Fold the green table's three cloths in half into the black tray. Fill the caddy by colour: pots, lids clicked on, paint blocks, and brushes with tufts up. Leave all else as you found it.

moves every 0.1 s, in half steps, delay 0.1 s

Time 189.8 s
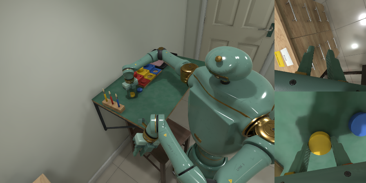C540 R467702483500600500579500561041e529641520 L480682348452587487584550523025e543653296

R535476549
R544478562e564504524
R549484568e569504521
R549490571e572504518
R550494572
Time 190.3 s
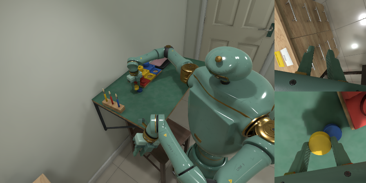C540 R478695498500600500579500561041e547641526 L480681348452587487584550523025e543653296

R550498572
R551500574
R552502578
R551502580e563498500
R550502575e556500498
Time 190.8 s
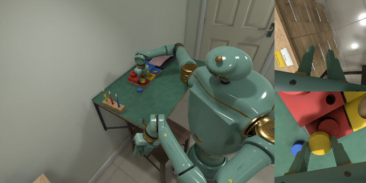C540 R492695519500600500579500561041e566640528 L480682348452587487584550523025e543653296

R545502569
R539502561
R529504548
R522508539
R516514528
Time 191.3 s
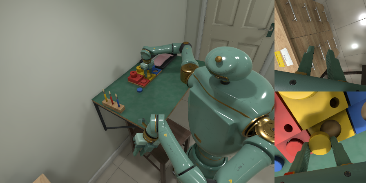C540 R502696534500600500579500561041e574639527 L480681348452587487584550523025e543653296

R511516522
R507514512
R503510508
hold
R501500502
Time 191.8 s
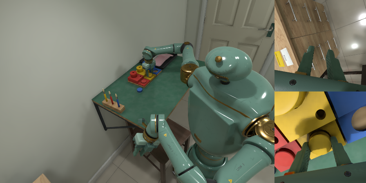C540 R505700540500600500579500561041e576639526 L480682348452587487584550523025e543653296

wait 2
R500500497
hold
R502502499
R502504499
R500504500
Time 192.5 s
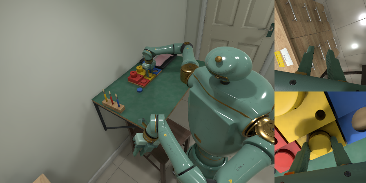C540 R505700539500600500579500561041e576640526 L480682348452587487584550523025e543653296

R500506500
R500506500
R500506500e504512499
R502506499
hold
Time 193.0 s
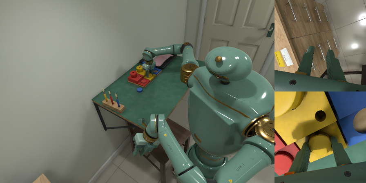C540 R505703539500600500579500561041e576642526 L480682348452587487584550523025e543653296

hold
hold
R500500500500502500514
R500498500
hold
hold
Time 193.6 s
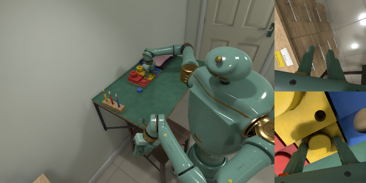C540 R505703539500600500579500561055e576641526 L480682348452587487584550523025e543653296

hold
R502490499
R502480499
R502476499
R499476496
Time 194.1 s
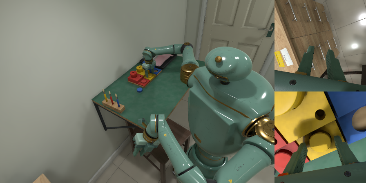C540 R505699539500600500579500561055e576640526 L480681348452587487584550523025e543653296

R490484480
R478492459
R466496438
R457496424e464510505
R455498418e451514505
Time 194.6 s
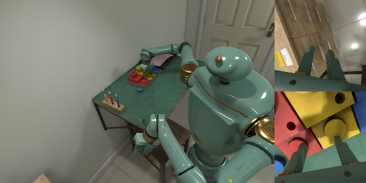C540 R498697527500600501579500561055e570640527 L480681348452587487584550523025e543653296

R457498420
R457500424
R461504429
R462506433
R467510440
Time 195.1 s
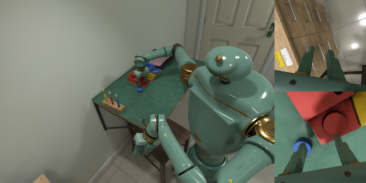C540 R487698508500600501579499561055e558641528 L480682348452587487584550523025e543653296

R475512454
R484514469
R491512484
R496510491
R499506496
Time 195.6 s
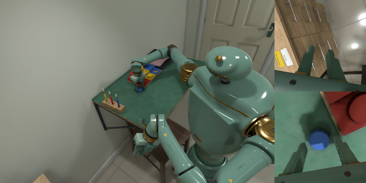C540 R482702499500600500579500561055e548642526 L480681348452587487584550523025e543653296

hold
hold
R501502502
R501506502500500500503e500508500
R500510500
R500512500500500500496
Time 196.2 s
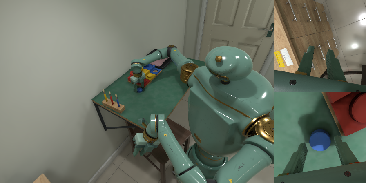C540 R482703499500600500579500561058e548642526 L480682348452587487584550523025e543653296

R500512500
R501510502
R500508500
R502506499
hold
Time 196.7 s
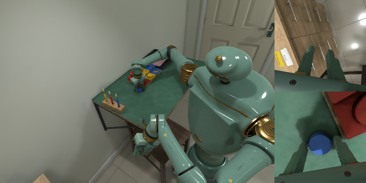C540 R481706499500600500579500561054e548643526 L480681348452587487584550523025e543653296

R501500502
R501500502501500502491
hold
hold
hold
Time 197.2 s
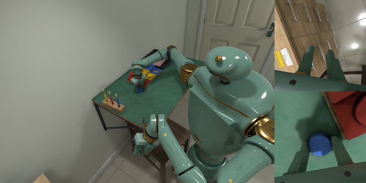C540 R482706499500600501579500561045e548643526 L480682348452587487584550523025e543653296

R500498500500500500460
R500498500500500500460
R500498500500500500490
R502498499500500500490
R502498499500500500490
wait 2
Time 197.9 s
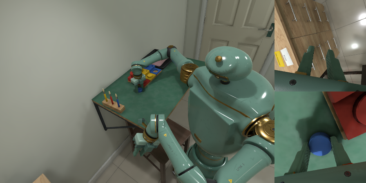C540 R482706499500600501579500561041e548643526 L480682348452587487584550523025e543653296

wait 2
R500492500
R501482502
R504474502
R505468504
R506468508
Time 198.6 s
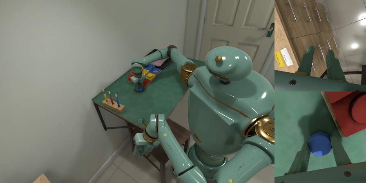C540 R482702499500600501579500561041e549642526 L480682348452587487584550523025e543653296

R511472517
R521474534
R533478550e550500507
R539486558e551502504
R540492562
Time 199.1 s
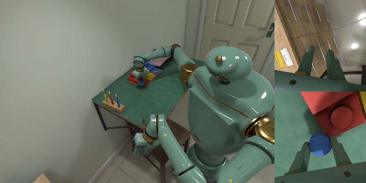C540 R488695510500600500579500561041e559641528 L480682348452587487584550523025e543653296

R541496567499500498500
R545500569
R549500574
R551500577e556498495
R551500577
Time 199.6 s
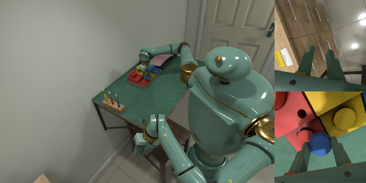C540 R501695529500600500579500561041e573640527 L480681348452587487584550523025e543653296

R550502575
R549502574
R545502569
R539502561e519500495
R532502551
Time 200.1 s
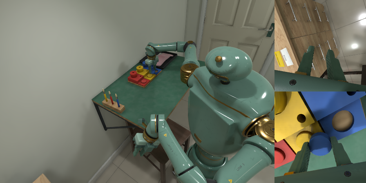C540 R514695548500600500579500561041e582638525 L480682348452587487584550523025e543653296

R524504542
R518508534
R515514526
R510516520
R507514512
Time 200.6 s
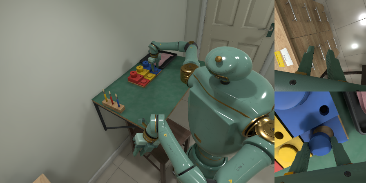C540 R519698557500600500579500561041e583638525 L480681348452587487584550523025e543653296

R503510508
hold
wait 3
R500500500
hold
R501502502
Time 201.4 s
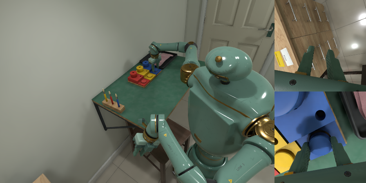C540 R519700558500600500579500561041e583639525 L480681348452587487584550523025e543653296

R501504502
R500506500
R500506500
R502506499
R502506499
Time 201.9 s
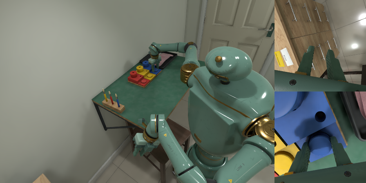C540 R519702558500600500579500561041e583640525 L480682348452587487584550523025e543653296

R502506499
R500504500
hold
hold
R500500500498500501514
R500498500
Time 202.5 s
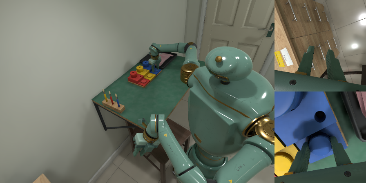C540 R519703558500600500579499561041e583640525 L480681348452587487584550523025e543653296

hold
hold
hold
R500490500
R500480500
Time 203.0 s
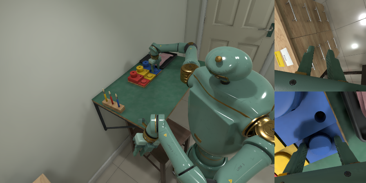C540 R519702558500600500579500561055e583640525 L480682348452587487584550523025e543653296

R502472499e500492500
R500466497500500500503e506490498
R497466490e502486499
R490468477500500500497e502488499
R480470460
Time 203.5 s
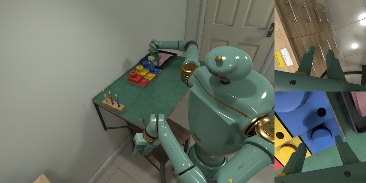C540 R518694556500600500579500561058e583637525 L480682348452587487584550523025e543653296

R470470447500500500492
R465472434
R459474423
R453474415
R449474410500500500497e456502508
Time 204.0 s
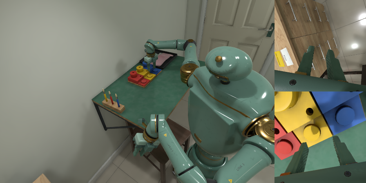C540 R507686537500600500579500561050e579634526 L480681348452587487584550523025e543653296

R448476409500500500507e449508509
R448476409e443506508
R450474415
R451474419499498498497
R452474424499498498507
